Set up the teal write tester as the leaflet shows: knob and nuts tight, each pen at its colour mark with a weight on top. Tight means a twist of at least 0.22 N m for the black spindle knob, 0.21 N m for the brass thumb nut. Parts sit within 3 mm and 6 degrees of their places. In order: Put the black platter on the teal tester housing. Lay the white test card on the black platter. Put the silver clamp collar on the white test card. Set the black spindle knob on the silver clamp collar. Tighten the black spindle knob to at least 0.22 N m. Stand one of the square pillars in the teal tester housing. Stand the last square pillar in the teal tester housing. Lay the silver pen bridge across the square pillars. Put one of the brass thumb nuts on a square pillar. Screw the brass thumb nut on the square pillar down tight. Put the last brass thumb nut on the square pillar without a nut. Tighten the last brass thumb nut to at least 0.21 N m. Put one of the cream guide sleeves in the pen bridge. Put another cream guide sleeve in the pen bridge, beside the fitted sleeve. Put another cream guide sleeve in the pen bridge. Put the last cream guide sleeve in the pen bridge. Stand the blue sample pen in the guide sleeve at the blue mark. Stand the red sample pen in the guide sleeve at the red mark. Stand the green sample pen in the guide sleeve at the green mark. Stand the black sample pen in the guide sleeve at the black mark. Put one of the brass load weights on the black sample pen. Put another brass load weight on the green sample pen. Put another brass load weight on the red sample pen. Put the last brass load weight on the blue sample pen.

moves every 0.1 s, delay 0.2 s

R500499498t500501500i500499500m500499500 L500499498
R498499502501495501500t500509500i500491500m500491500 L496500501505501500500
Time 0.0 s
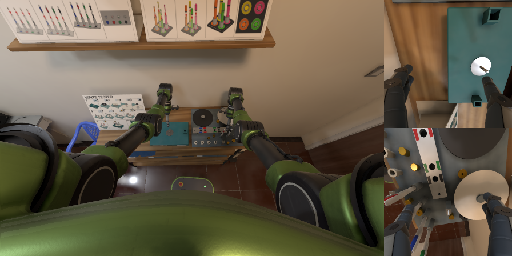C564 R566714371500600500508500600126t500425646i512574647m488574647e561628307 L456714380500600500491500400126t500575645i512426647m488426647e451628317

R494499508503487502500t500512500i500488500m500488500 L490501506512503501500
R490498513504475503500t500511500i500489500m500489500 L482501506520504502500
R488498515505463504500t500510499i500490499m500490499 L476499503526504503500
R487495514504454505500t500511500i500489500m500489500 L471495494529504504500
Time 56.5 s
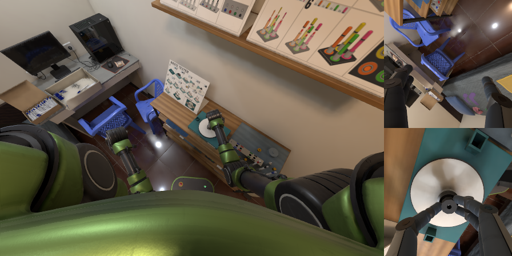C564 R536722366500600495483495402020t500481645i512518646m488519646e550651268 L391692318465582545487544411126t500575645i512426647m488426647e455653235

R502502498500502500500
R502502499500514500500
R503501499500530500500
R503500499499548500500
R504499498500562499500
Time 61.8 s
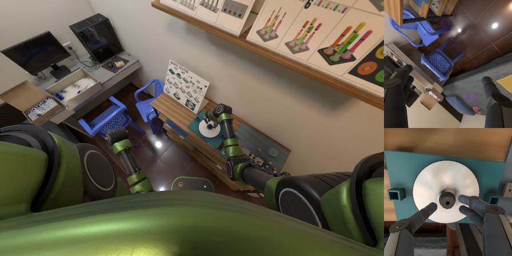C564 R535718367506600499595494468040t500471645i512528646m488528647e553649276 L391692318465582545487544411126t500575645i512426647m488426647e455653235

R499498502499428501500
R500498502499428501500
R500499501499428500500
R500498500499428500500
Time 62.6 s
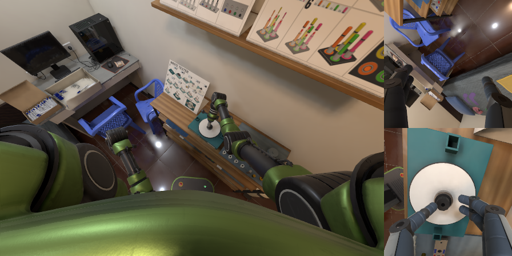C564 R535718368500600505522495597040t500471645i512528646m488528647e548634301 L391692318465582545487544411126t500575645i512426647m488426647e455653234

R501499497499427499500
R502499497500427499500
R502499496500428498500
R502499496500428498500
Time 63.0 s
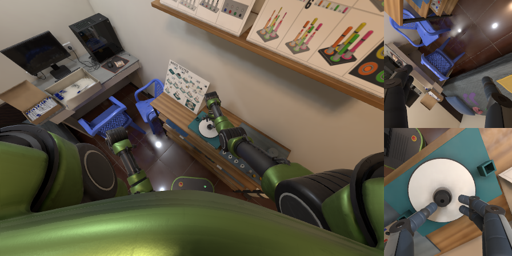C564 R535718368496600503434495575040t500471645i512528646m488528647e544634300 L391692318465582545487544411126t500575645i512426647m488426647e455653234

R502499496500428498500
R502499496501427499500
R502499496501427499500
R502499496501427499500
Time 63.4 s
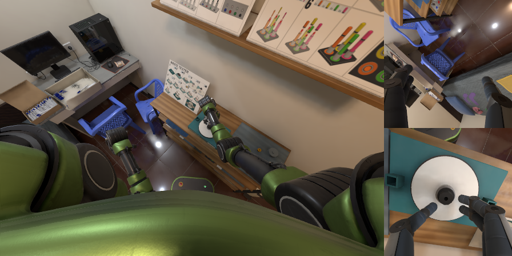C564 R535718367495600499400495502040t500471645i512528646m488528647e543642288 L391692318465582545487544411126t500575645i512426647m488426647e455653235

R502500496501429499500
R501503496502434500500
R501507497502441500500t500503500i500497500m500496499
R501511498502457500500t500505499m500495499
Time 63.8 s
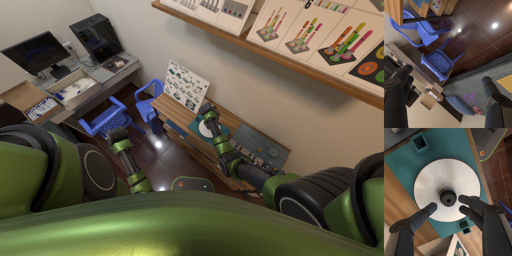C564 R535718366497600496423495436040t500471645i512528646m488528647e546649275 L391692318465582545487544411126t500575645i512426647m488426647e455653235

R501513498502473500500t500503500m500496500
R500510499t500504500i500496500m500496500
R500505499501496501500t500504501i500496501m500496501
R500501499i500496500m500495500
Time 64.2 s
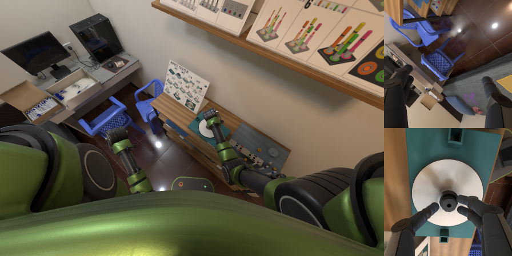C564 R535722366499600497455497411031t500475645i512524646m488523646e549651270 L391692318465582545487544411126t500575645i512426647m488426647e455653235

Rt500504500i500496500m500495500
Rt500504499i500497499m500497499
Rt500511496i500492497m500491497
Rt500511496i500492498m500491497
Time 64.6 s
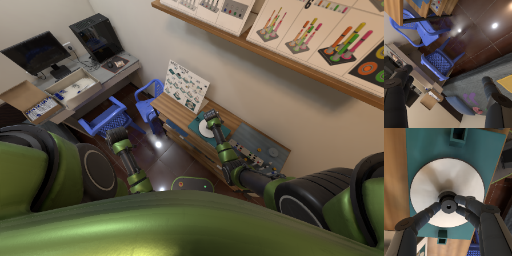C564 R535722366499600497455497411024t500479645i512520646m488520647e549651269 L391692318465582545487544411126t500575645i512426647m488426647e455653235

Rt500505498i500497499m500495498
Rt500506498i500498500m500493498
Rt500507498i500496499m500492498
Rt500508497m500491497
R501499498t500510497i500494498m500490497
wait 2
R502499499500515500500t500511496i500494498m500489497
R502498499500531500500t500512496i500493498
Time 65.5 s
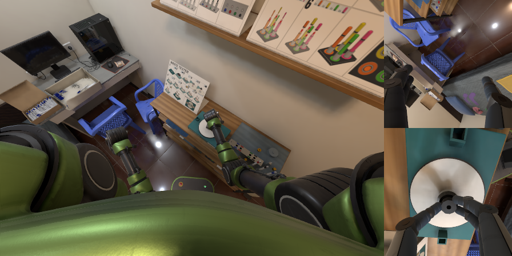C564 R536722366498600497454496411020t500481645i512517645m488520646e549651269 L391692318465582545487544411126t500575645i512426647m488426647e455653235

R502498499500551500500t500513495i500492498m500487496
R503498498500564500500
R503498498500572499500t500507498i500496499m500491497
R503498498500576499500
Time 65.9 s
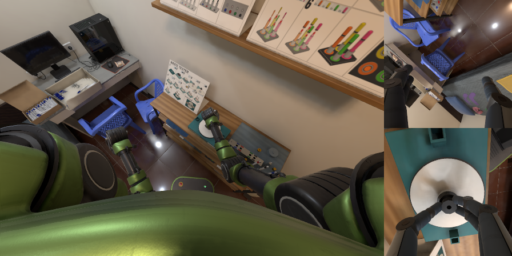C564 R536722366496600498419495442019t500482644i512517646m488520647e546649275 L391692318465582545487544411126t500575645i512426647m488426647e455653235

R502498497499577499500t500507498i500495498
R502498497499577499500t500508497i500494498m500489497
R502498497499577499500t500509496i500493497m500488496
R502498497499577499500t500509497
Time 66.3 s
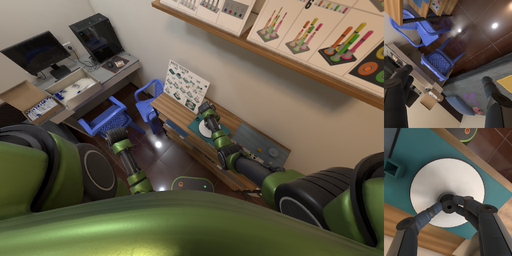C564 R536722365496600502407495536020t500482644i512518646m488520647e543642288 L391692318465582545487544411126t500575645i512426647m488426647e455653235

R501498497499577500500t500508497
R501498497499577501500t500509497i500491497
R501498498499577501500
R501498498499577501500m500487496
